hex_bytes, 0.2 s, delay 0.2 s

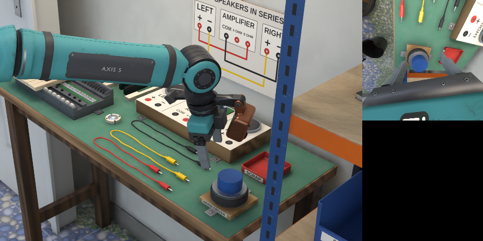R 84 745 1153, 19 98 12, 33 -17 93, 84. Camera 875, 1 50 87, 100 -2 0

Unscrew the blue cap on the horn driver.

7BA7F380B85C8368403C8
